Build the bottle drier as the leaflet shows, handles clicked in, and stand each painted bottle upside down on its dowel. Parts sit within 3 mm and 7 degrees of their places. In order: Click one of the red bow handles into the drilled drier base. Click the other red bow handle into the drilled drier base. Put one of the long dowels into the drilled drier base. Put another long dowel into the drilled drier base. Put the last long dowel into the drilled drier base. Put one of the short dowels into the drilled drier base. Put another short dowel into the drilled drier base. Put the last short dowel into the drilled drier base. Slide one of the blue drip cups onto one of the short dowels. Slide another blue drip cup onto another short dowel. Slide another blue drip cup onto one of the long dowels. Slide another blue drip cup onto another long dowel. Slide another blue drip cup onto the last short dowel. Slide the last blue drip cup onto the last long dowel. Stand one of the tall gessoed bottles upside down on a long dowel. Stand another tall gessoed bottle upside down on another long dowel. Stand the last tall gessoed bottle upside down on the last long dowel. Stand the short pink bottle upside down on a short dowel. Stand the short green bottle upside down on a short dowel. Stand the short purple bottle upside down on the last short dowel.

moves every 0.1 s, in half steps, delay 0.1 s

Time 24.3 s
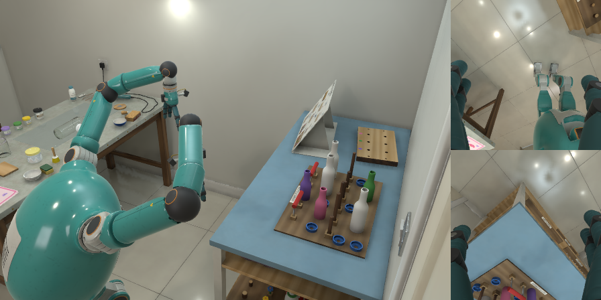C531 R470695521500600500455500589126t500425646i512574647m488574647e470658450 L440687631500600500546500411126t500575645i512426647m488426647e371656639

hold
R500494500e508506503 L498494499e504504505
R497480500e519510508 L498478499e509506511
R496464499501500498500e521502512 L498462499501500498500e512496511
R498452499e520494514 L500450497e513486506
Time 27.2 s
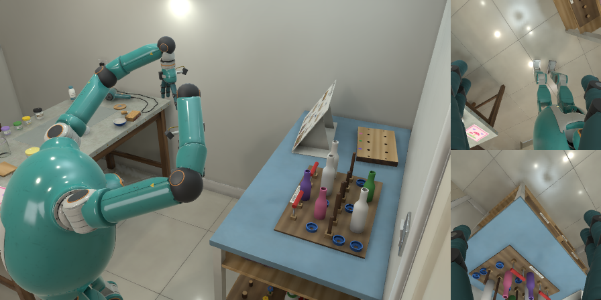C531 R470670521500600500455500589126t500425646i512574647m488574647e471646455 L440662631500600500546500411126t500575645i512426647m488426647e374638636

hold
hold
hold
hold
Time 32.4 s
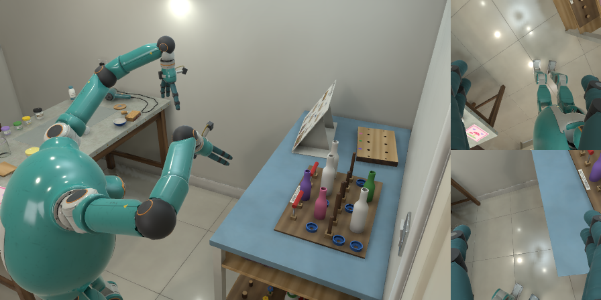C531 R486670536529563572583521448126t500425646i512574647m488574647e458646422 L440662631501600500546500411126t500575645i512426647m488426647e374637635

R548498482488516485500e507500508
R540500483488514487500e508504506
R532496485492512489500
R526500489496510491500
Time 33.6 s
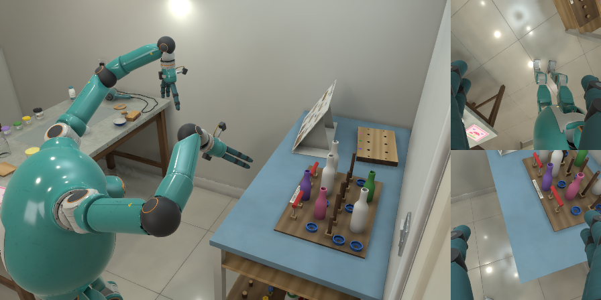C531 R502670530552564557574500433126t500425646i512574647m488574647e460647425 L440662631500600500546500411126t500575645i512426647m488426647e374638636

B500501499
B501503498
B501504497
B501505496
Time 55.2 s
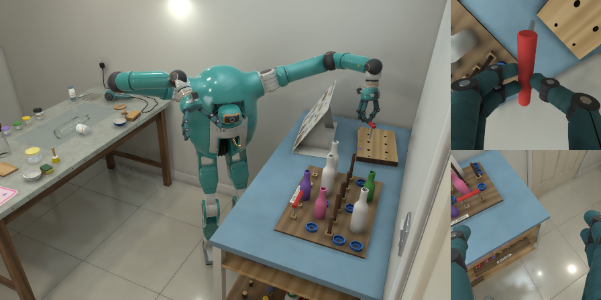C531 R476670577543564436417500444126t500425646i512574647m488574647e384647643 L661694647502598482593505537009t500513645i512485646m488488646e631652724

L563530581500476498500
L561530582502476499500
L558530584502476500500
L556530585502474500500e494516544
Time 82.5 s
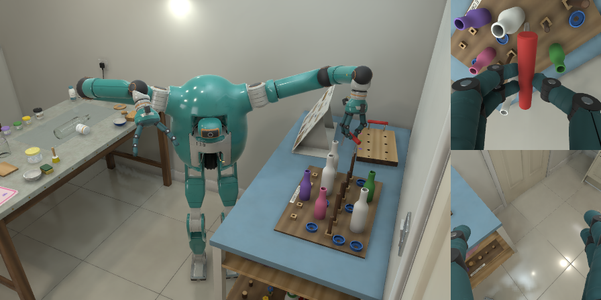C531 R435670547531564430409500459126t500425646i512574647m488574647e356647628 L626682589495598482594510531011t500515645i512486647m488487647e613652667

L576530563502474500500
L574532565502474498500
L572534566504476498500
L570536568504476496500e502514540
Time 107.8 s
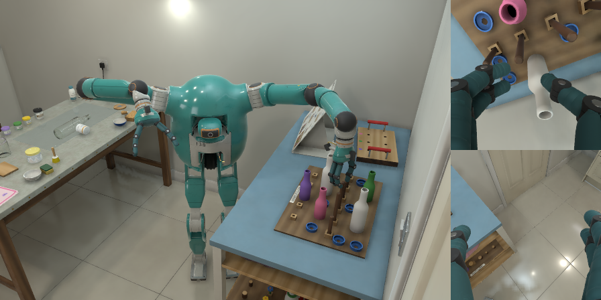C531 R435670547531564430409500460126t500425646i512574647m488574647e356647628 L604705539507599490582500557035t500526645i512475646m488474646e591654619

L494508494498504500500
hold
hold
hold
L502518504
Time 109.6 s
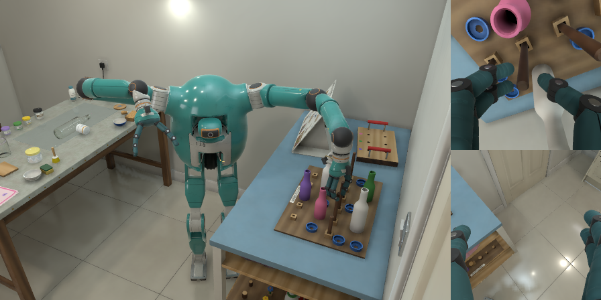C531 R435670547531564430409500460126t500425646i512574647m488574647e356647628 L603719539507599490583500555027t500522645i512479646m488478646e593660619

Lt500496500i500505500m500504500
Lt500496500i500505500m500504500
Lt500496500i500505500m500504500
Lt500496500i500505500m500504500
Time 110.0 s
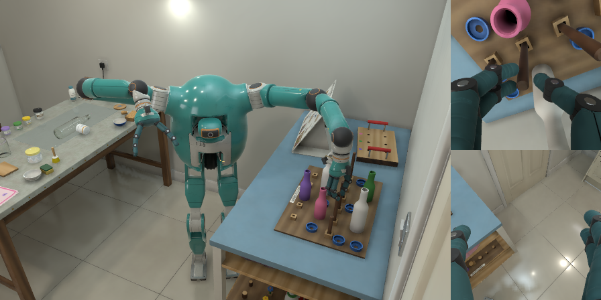C531 R435670547531564430409500460126t500425646i512574647m488574647e356647628 L603719539507599490583500555016t500517645i512485646m488483646e593660619

Lt500496500i500505500m500504500
Lt500496500i500505500m500504500
Lt500496500i500505500m500504500
Lt500496500i500505500m500504500
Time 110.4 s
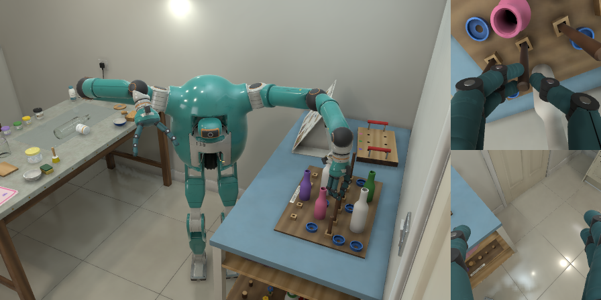C531 R435670547531564430409500460126t500425646i512574647m488574647e356647628 L603719539507599490583500555007t500513645i512490647m488487646e593660619

Lt500501500i500503500m500501500
Lt500497499i500502499m500502499
Lt500495497i500502498m500504498
hold
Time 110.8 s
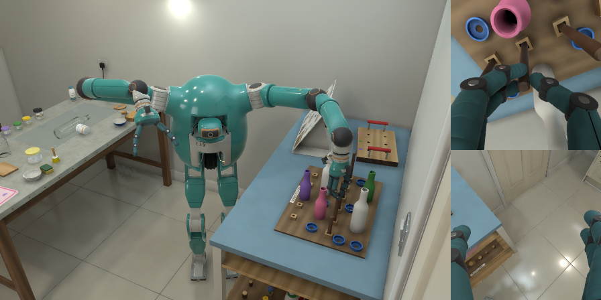C531 R435670547531564430409500460126t500425646i512574647m488574647e356647628 L603719539507599490583500555005t500512646i512493647m488488647e593660619

Lt500494498i500503499m500505499
hold
hold
Li500502499m500505498
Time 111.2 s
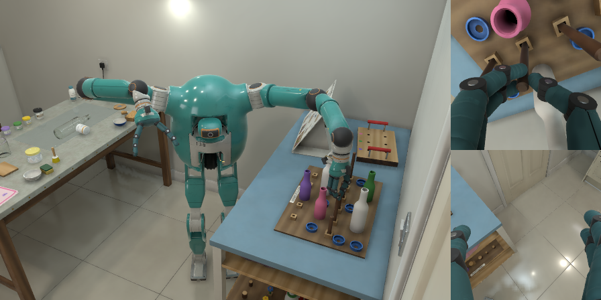C531 R435670547531564430409500460126t500425646i512574647m488574647e356647628 L603719539507599490583500555003t500511645i512494646m488488647e593660619

L500496500
L500482500
L500464500
L500454500
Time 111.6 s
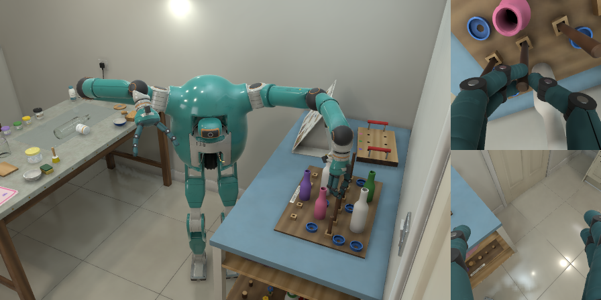C531 R435670547531564430409500460126t500425646i512574647m488574647e356647628 L603716539507599490583500555002t500510645i512494646m488488647e593659619

L500452500
L502438502498494500500
L508422506496486502500
L523412517490482505500
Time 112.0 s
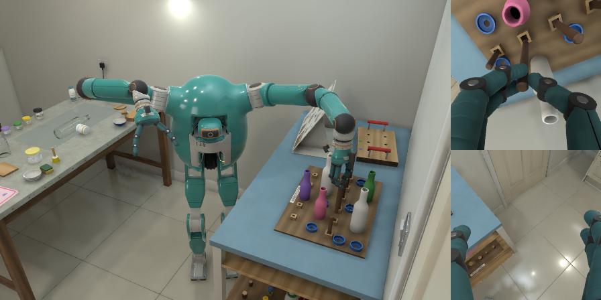C531 R435670547531564430409500460126t500425646i512574647m488574647e356647628 L604704540507599489582501558002t500510645i512494646m488488647e591655619

L536412528485478509500
L548422539481476513500
L557436547477476515500
L563454556477478517500e555488589
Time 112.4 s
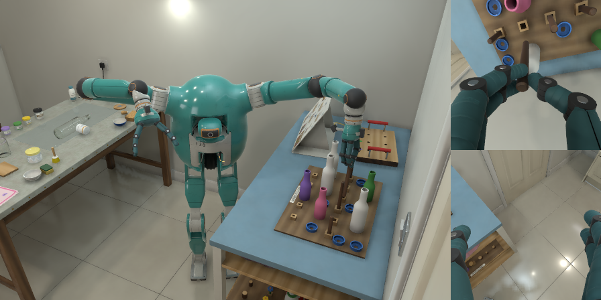C531 R435670547531564430409500459126t500425646i512574647m488574647e356647628 L612686547502597478570515570002t500510645i512494646m488488647e596648628

L566464562477478517500i500501500m500506497
L570476568479478517500
L572484574481478519500
L571492578483478519500t500496498i500500501m500505498
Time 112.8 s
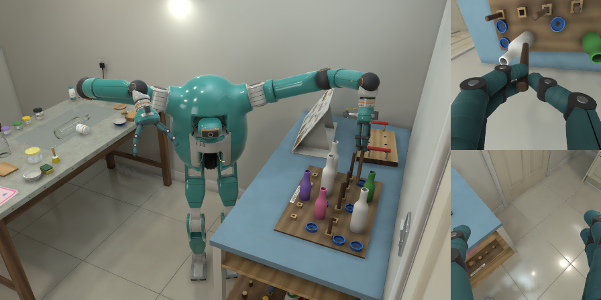C531 R435670547531564430409500459126t500425646i512574647m488574647e356647628 L627679561495592461555535576002t500510645i512494646m488488646e607648648

L569498580487478517500t500497499
L567502582493478516500
L563506584497480514500
L559510586499480512500
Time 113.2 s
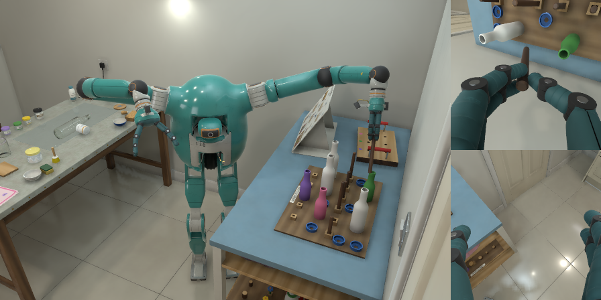C531 R435670547531564430409500459126t500425646i512574647m488574647e356647628 L642678578491587452536548580003t500511645i512494647m488488646e613652666

L557514586503478510500
L553516587510478509500
L549518589514480507500
L547520591516480503500
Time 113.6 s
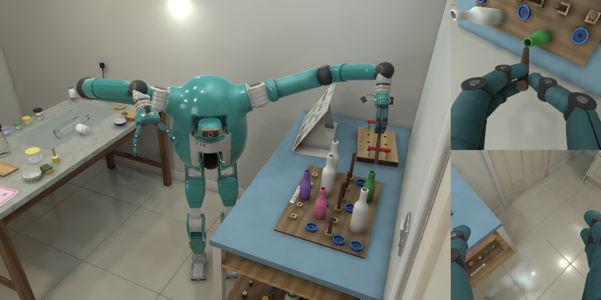C531 R435670547531564430409500459126t500425646i512574647m488574647e356647628 L654681598492589454519546587003t500511645i512494647m488488646e614654678

L545520591518478501500
L543522591520478501500e498512530
L541522591520478499500e500512528
L539522590522478497500e498508528
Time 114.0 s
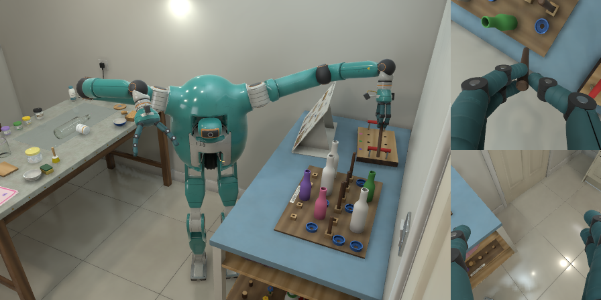C531 R435670547531564430409500460126t500425646i512574647m488574647e356647628 L664686618497594466503535594003t500511645i512494647m488488646e614656686

L539522592522478497500
L539520592522478497500
L539518592522478495500
L539518590520478493500i500501499
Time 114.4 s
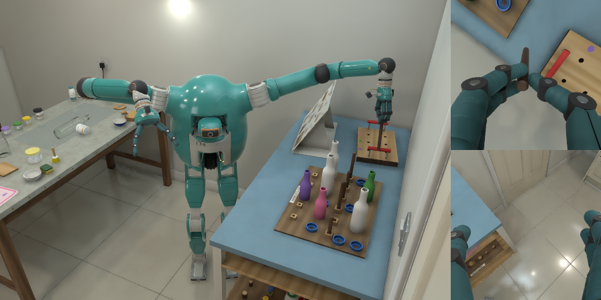C531 R435670547531564430409500460126t500425646i512574647m488574647e356647628 L672691639504598481488519597003t500511645i512494647m488488646e614657692

L541516593518478493500
L543510591516478493500e497502512
L543506589514480493500
L539504578510482495500
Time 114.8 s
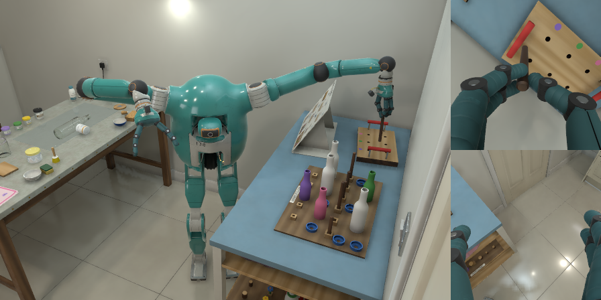C531 R435670547531564430409500460126t500425646i512574647m488574647e356647628 L681694660510599496472507596003t500511645i512494646m488488646e612657696

L536500566506486496500t500496498
L531496550504492498500
L524496535502496498500
L513498519
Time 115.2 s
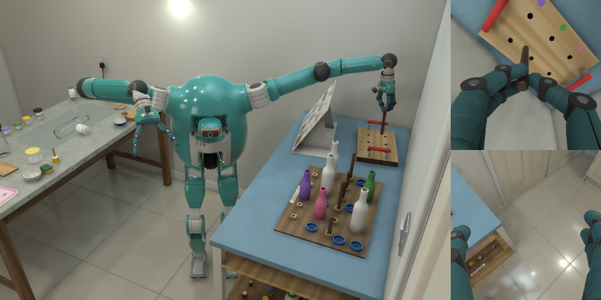C531 R435670547531564430409500460126t500425646i512574647m488574647e356647628 L689694673512599501463504593002t500510645i512494646m488488646e613656694

hold
hold
hold
B496502497
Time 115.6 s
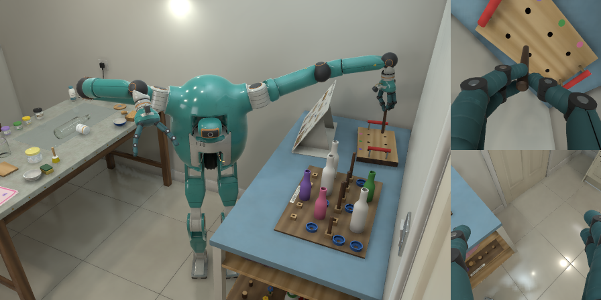C531 R435670547531564430409500460126t500425646i512574647m488574647e356647628 L690694675513599501463504593002t500510645i512494646m488488646e613656693

B486508487
B473516474
B462523464
B456526460
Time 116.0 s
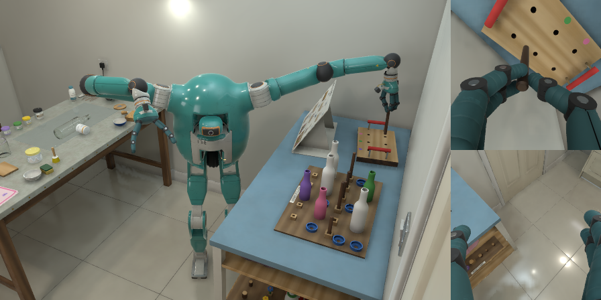C531 R432671554528565429407501463126t500425646i512574647m488574647e357647639 L692693671513599501467504594002t500510645i512494646m488488646e616656694

B457525461
B465520467
B478513479
B492505492
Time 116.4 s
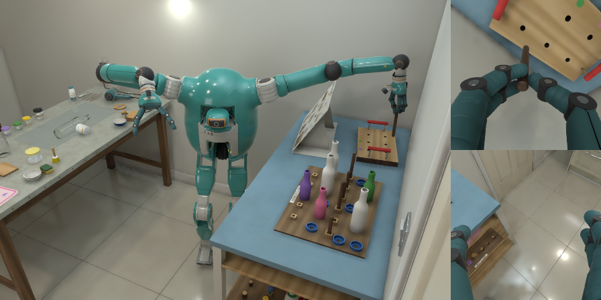C531 R429670582519564426403500475126t500425646i512574647m488574647e363647672 L701694667513599499479504598002t500510645i512494646m488488646e626656696

hold
hold
L498498498
hold
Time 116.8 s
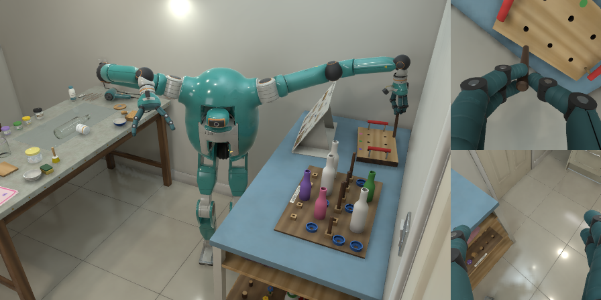C531 R428671582519564426403500476126t500425646i512574647m488574647e364647675 L700694664513599499479504598002t500510645i512494646m488488646e628656696

hold
hold
hold
hold
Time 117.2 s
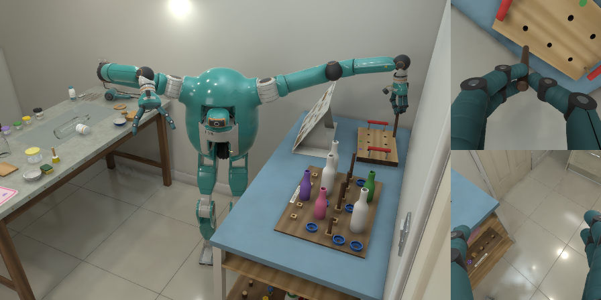C531 R428670582519564426403500476126t500425646i512574647m488574647e364647675 L700694665513599499479504598002t500510645i512494646m488488646e628656696

hold
L495490492500496500500
L490484485500492500500
L488496481500488498500
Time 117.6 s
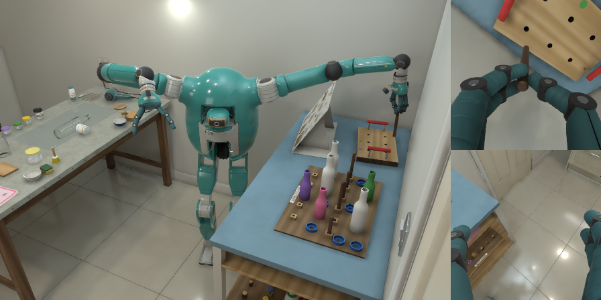C531 R428670582519564426403500476126t500425646i512574647m488574647e364647675 L700692664513599499477504597002t500510645i512494646m488488646e628655696

L490516485498484498500
L498528498498484502500
L505532506500486502500
L505534506500488502500
